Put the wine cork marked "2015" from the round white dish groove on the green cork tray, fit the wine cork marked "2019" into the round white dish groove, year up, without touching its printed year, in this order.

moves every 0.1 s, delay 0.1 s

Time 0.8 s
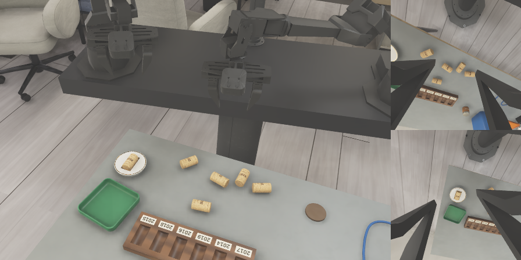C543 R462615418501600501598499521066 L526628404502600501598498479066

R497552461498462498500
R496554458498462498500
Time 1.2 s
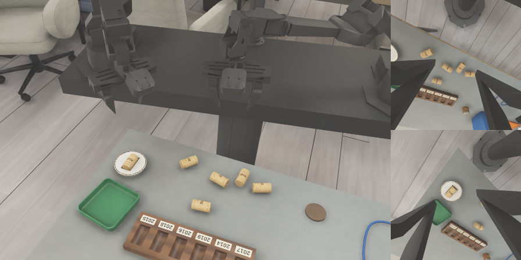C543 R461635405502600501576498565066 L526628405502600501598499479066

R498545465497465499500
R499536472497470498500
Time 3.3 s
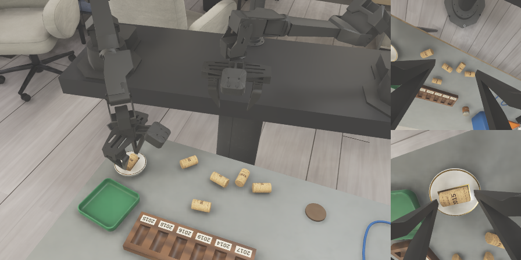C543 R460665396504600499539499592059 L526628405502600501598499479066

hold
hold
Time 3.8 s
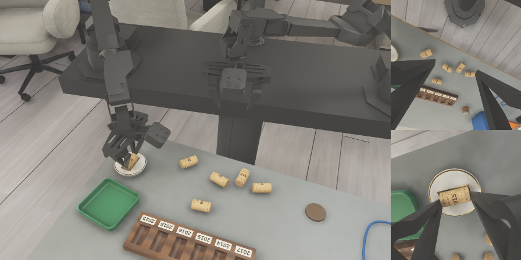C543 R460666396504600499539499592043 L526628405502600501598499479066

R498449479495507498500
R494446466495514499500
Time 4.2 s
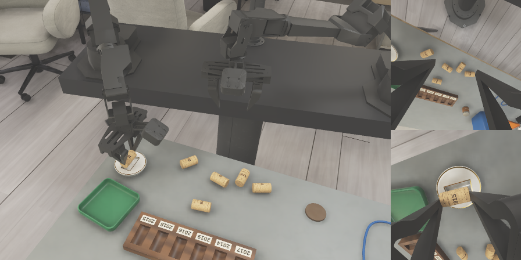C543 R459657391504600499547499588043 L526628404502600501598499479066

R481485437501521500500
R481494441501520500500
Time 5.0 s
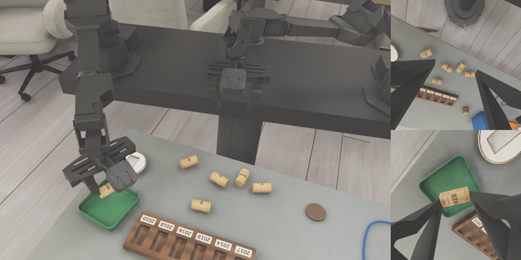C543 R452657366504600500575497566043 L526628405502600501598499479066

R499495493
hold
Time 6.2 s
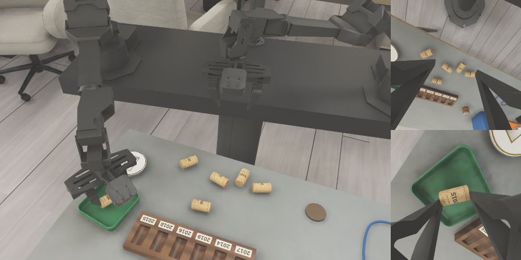C543 R451665364503600500577497564043 L526628405502600501598499479066

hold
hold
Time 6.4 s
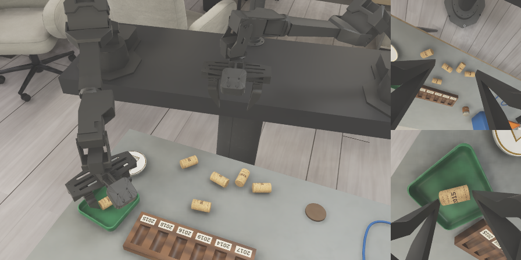C543 R451666364503600500577497564054 L526628405502600501598499479066

hold
hold
R502471495496500499500 L510482494498500504500
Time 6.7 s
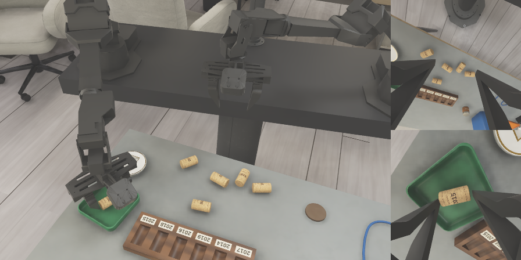C543 R451666364503600500577497564054 L526628405502600501598499479066

R506450493494501499500 L522479489496500506500
R513441496494509498500 L541475480494499508500
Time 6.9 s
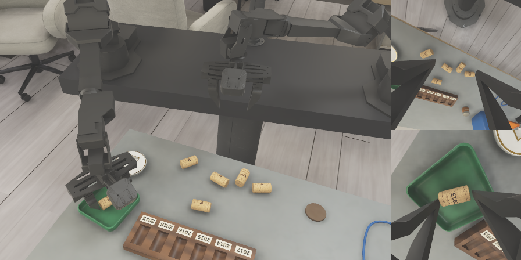C543 R451666365503600501577497564054 L527630404503600501598497479066

R522436497493518496503 L558471474492499510500
R529441499493527495500 L570479470492499509500
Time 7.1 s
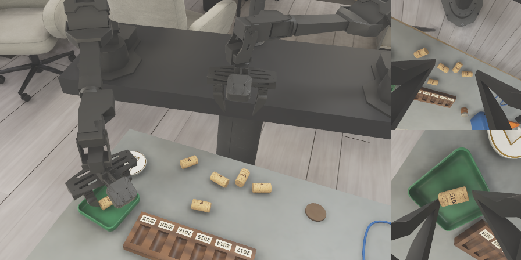C543 R452662365503600501580496560054 L533630402501600499598498479066

R533450500493533494500 L577488468492499508500
R538458504495537493500 L580494467492499507500
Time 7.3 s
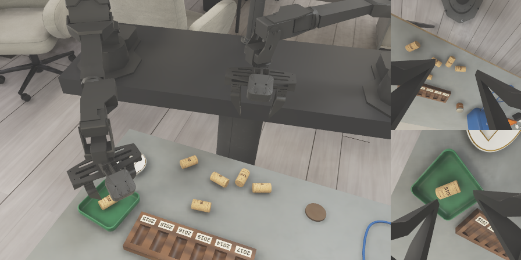C543 R457657366505600499588496546057 L544629397499600496598500479066

R543462506495537492500 L581497466492499506500
R548464508496537492500 L581499467492499506500
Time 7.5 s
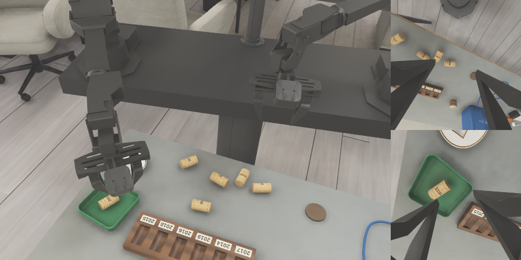C543 R460655367507600498595494531057 L553631393498600494598501479066

R551464509496537492503 L581500466492499505500
R552465509497538491500 L580500467492498505500
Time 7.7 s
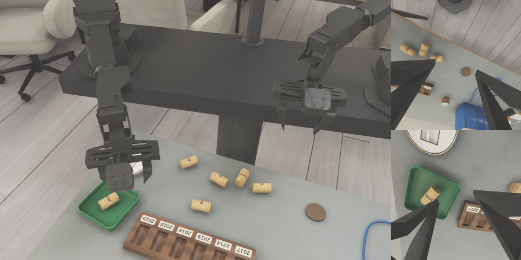C543 R469653369510599497599490505059 L569634387496599490598502479066

R550465508497537491500 L578500467492498505500
R549466507498537491500 L571499470492498505500
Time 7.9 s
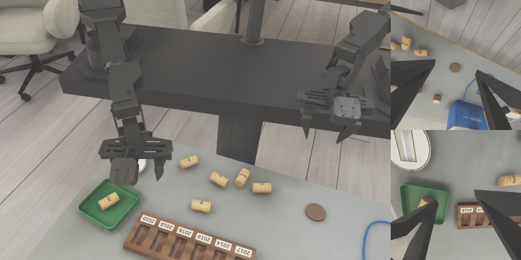C543 R474652371511599496599488488060 L578636384496599488598502479066

R548466507498537490500 L561498474
R549464506498537490500 L547496480494499504500
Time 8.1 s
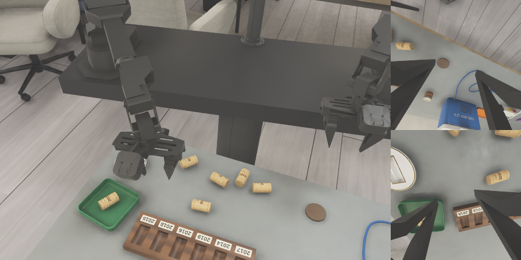C543 R481651372514599495593485467060 L590638379494599486598503480066

R549464505498537489503 L533494486495499503500
R548476507501537490500 L519492491495499503500
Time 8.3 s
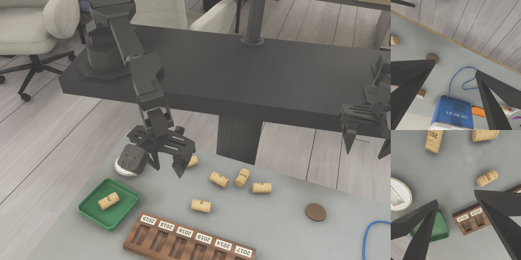C543 R488651374516599494584483448060 L598639376494599484598503480066

R548487508503537491500 L509490495
R548489508504537491500
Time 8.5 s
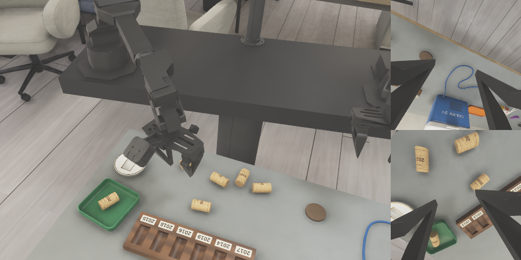C543 R495650376518598493570482431063 L603640374494598483598503481066

R549490509505537491500
R550490510505536491500
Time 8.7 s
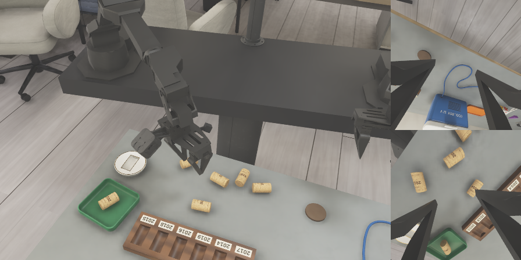C543 R503649378521597492548482414063 L603640374493598483598503481066

R552488510505536491500
R553489510505536491500
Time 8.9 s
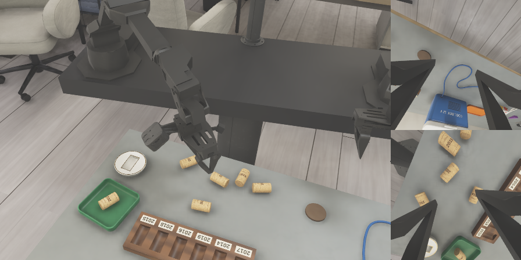C543 R510649380523597491528485405063 L603640374493598483598503481066

R552491510506536490500
R546495509506535490500
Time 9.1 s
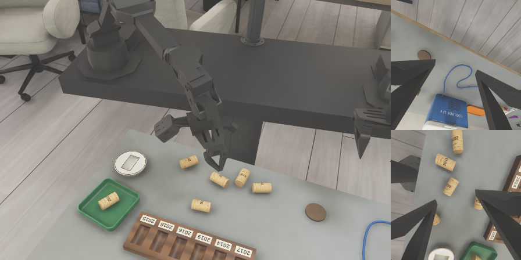C543 R518648382525596490507488401063 L603640374493598483598503481066

R538499507506534490503
R528504505506531491500
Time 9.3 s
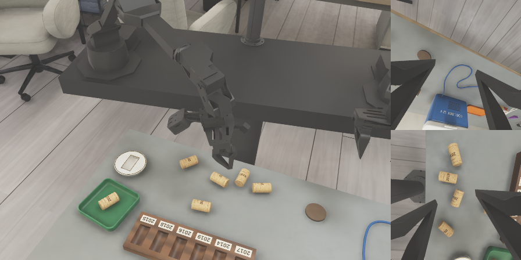C543 R524649384527596489486492401063 L603640374493598483598503481066

R520508503506527492500
R513509502504521494500
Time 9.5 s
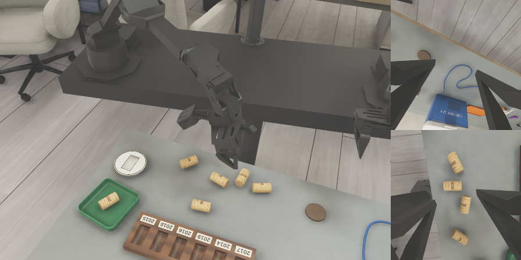C543 R528650385529595488469497405066 L603640374493598483598503481066

R509509502503515496500
hold
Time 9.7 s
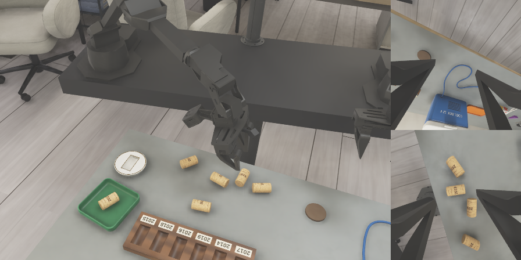C543 R529652385530595487460500408066 L603640374493598483598503481066

R505500501500504498500
hold
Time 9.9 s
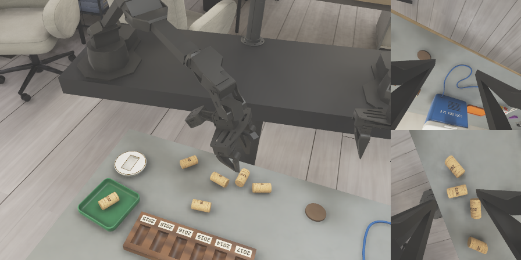C543 R530654385530594487454503411066 L603640374493598483598503481066

hold
hold
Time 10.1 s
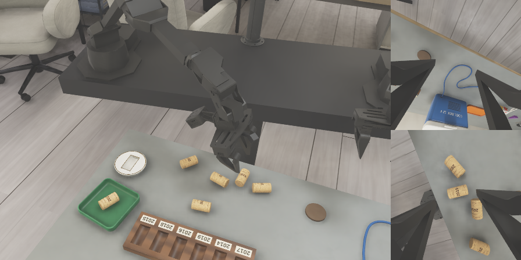C543 R530654385530594487453503412066 L603640374493598483598503481066

hold
R502502497
R501510494499500499496
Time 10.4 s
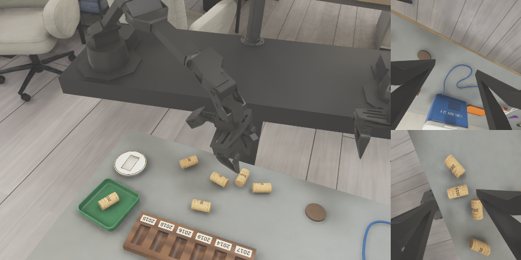C543 R530655386530594487453503412066 L603640374493598483598503481066

R501518493
R502520492
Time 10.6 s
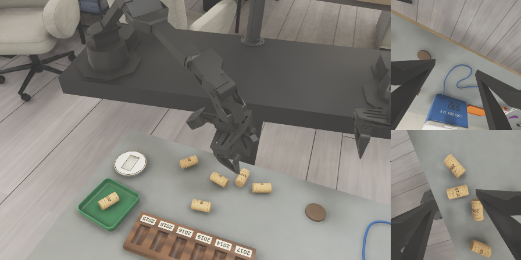C543 R530657385530595487453503412062 L603640374493598483598503481066

R503517493499500499500
R505512495
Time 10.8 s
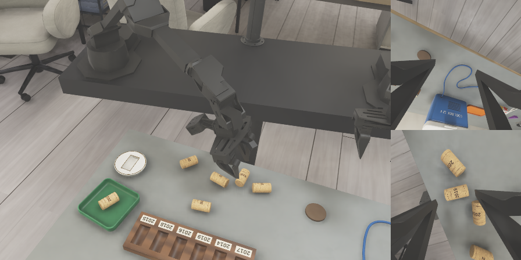C543 R530661385530595488453503412062 L603640374493598483598503481066

R506506495
R506500495498500498477
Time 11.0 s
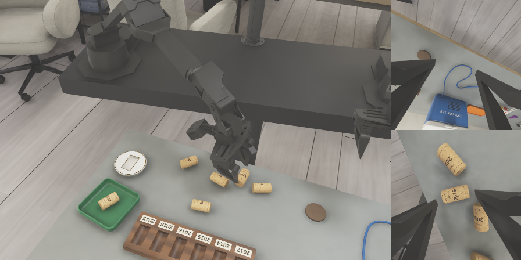C543 R530665385529595488453503412062 L603640374493598483598503481066

hold
hold
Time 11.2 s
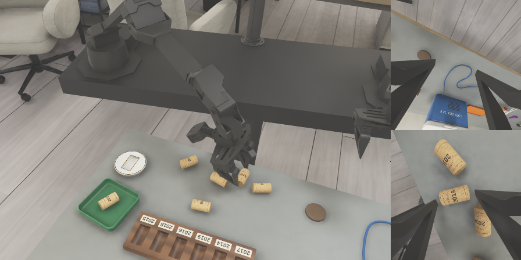C543 R530667385529595488453503412053 L603640374493598483598503481066

hold
hold
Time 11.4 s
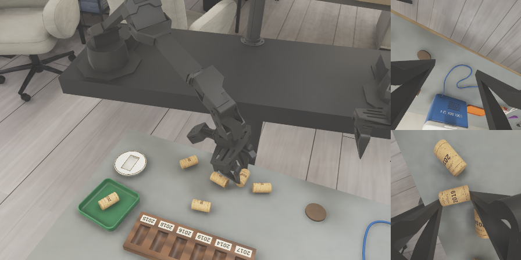C543 R531667384529595488453503412043 L603640374493598483598503481066

hold
R505492497498500498490
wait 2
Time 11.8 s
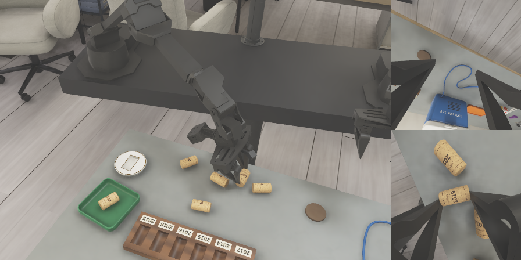C543 R531667384529595488453503412043 L603640374493598483598503481066

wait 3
R504467495496500497500
R501444494495500496500
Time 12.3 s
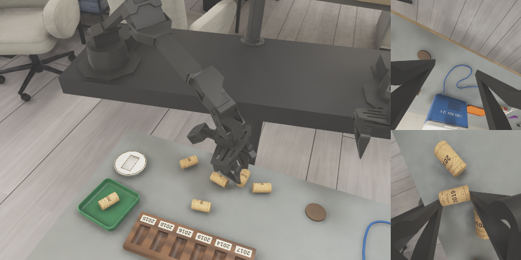C543 R531667384530595488453503412043 L604640374493598483598503481066

R489432495494500496500
R472424497
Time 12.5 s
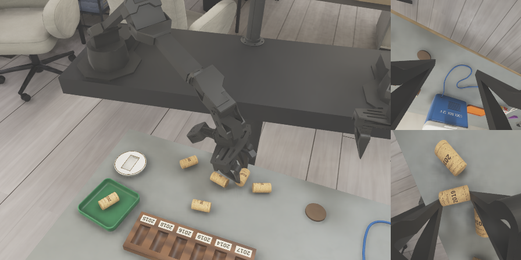C543 R530663385529595488453503412043 L604640374493598483598503481066

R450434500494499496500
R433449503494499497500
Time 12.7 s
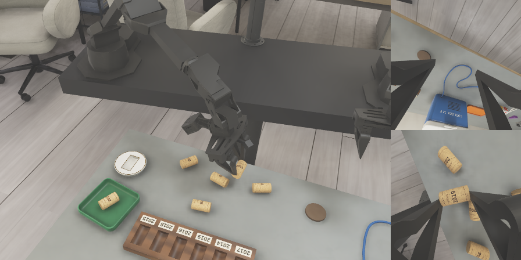C543 R526657385530595487454503411043 L604640374493598483598503481066

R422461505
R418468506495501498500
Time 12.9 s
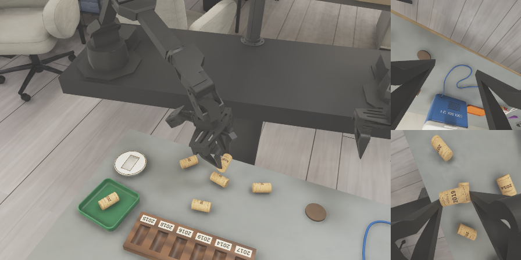C543 R512653387530595487455502410043 L604640374493598483598503481066

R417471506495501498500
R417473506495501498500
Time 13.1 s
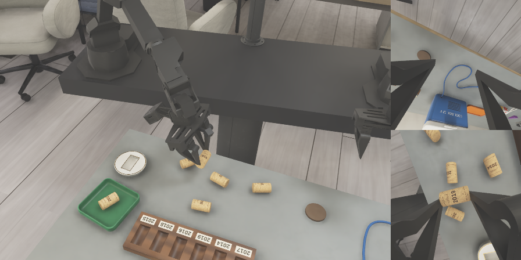C543 R502652388529595487456502410043 L604640374493598483598503481066

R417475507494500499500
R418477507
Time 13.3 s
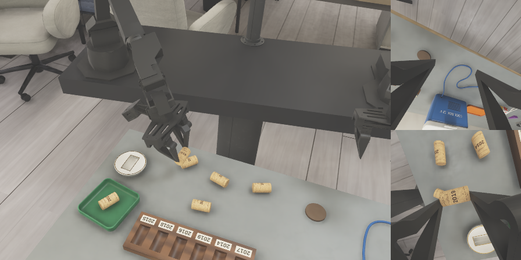C543 R486652390529595487456501410043 L604640374493598483598503481066

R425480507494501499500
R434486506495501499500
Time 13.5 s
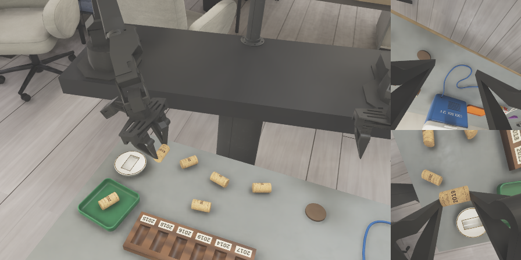C543 R473651392529595487457500410043 L604640374493598483598503481066

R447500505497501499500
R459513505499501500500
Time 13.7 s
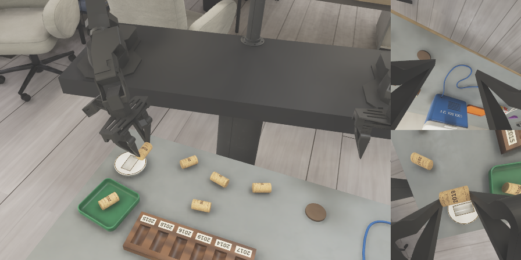C543 R464652393529595487457500410043 L604640374493598483598503481066

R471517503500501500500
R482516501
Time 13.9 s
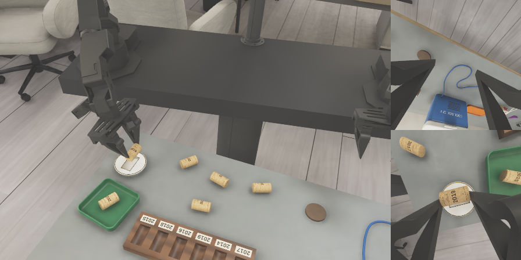C543 R460654394529595487457500410043 L604640374493598483598503481066

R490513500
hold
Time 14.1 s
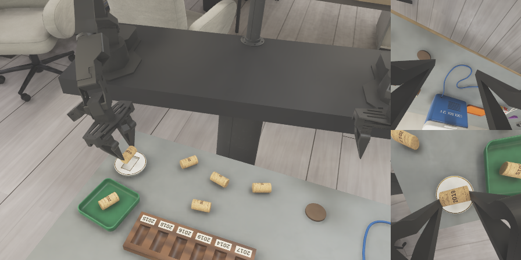C543 R457657394528595487457501410043 L604640374493598483598503481066

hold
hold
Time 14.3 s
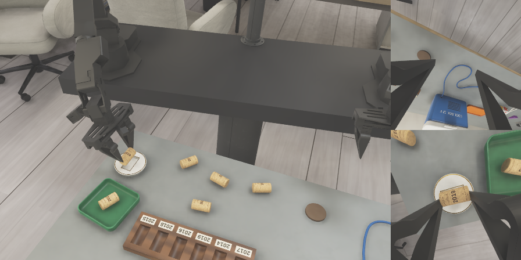C543 R457659394528595487457501410043 L604640374493598483598503481066

R499499499
hold
R499499499499500500500
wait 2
R499501500498500498500
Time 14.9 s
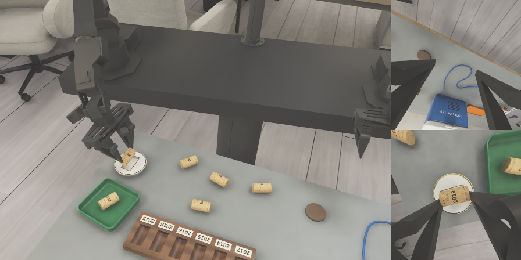C543 R457659394528595487457501410043 L604640374493598483598503481066

R498503501497499497500
R498505501497499495500
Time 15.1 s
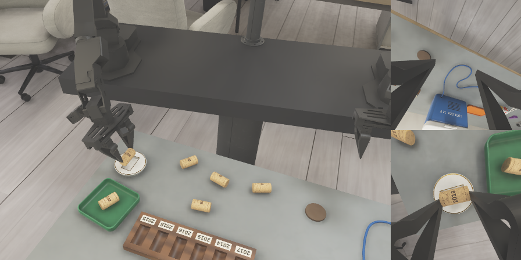C543 R457659395529595487457500410043 L604640374493598483598503481066

R498505501497499495500
hold
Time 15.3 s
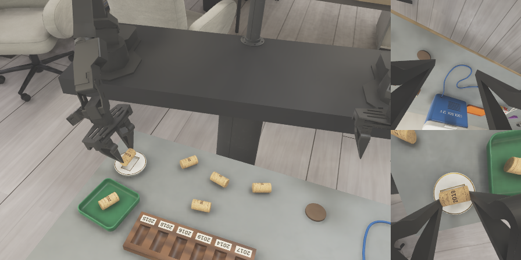C543 R456660395532594486459500409043 L604640374493598483598503481066

hold
R499500499
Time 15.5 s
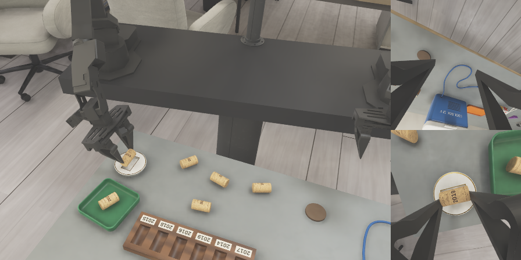C543 R456661395534593485459500409043 L604640374493598483598503481066

hold
hold
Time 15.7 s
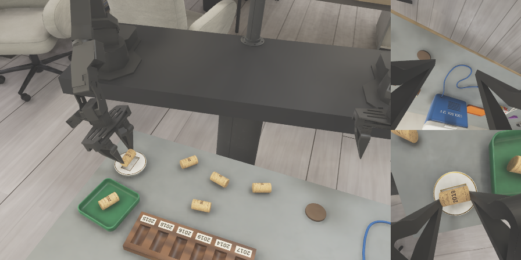C543 R456661395534593485459500409043 L604640374493598483598503481066

R501497496
R503496495498500499500
hold
R503495494
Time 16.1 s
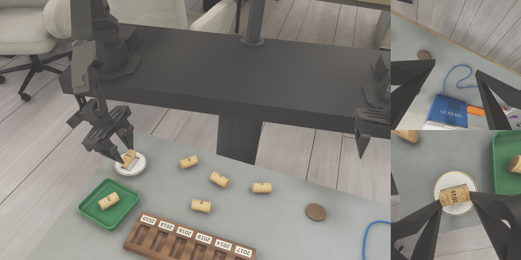C543 R456661395534593485459501409043 L604640374493598483598503481066

hold
hold
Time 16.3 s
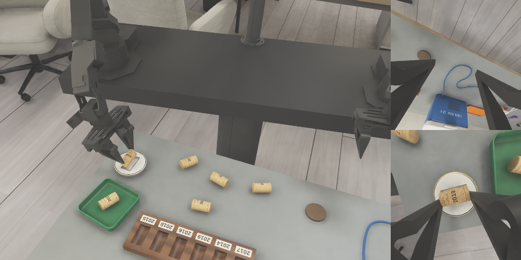C543 R457661395534593485459501409043 L604640374493598483598503481066

hold
R502500498
R501505501499500500500
R501509503
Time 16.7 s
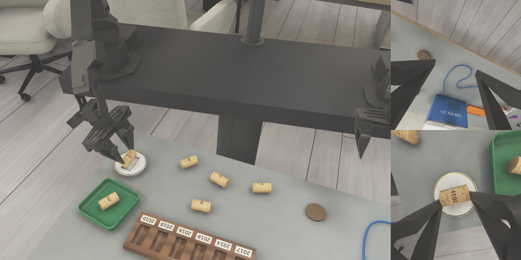C543 R457662395534593484459500409043 L604640374493598483598503481066

R501511504
R501510503
